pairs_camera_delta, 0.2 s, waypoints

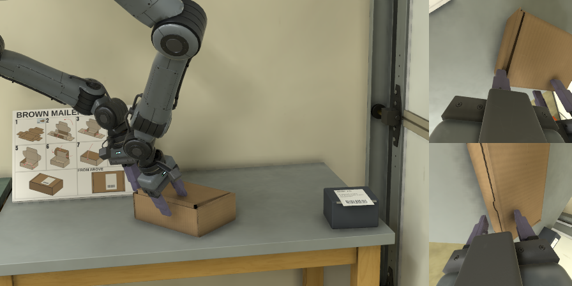R -104 148 1681, 34 73 59, 53 -67 52, 60. L -208 114 1786, 29 91 28, 80 -8 -59, 0. Base. Camera 1471, -3 -97 -26

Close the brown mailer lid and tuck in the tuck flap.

R: position x=+0 y=+9 z=+3 rotation rx=+0.1 ry=+0.0 rz=+0.0 | L: position x=+0 y=+1 z=+0 rotation rx=+0.0 ry=+0.0 rz=+0.1 | base forward=+0 left=+0 turn_left=+0.0
